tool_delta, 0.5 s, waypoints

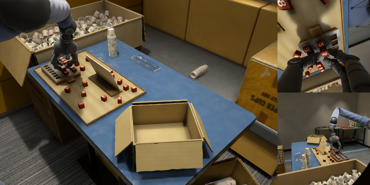R -397 660 1067, -31 92 25, -92 -23 -32, 10, tips 0 -18 176, 15 20 178, -15 9 175. Base. Camera 1492, 0 62 78, 100 0 0

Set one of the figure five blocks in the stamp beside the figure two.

R504497510500498499491t500507498i500488496m500500500
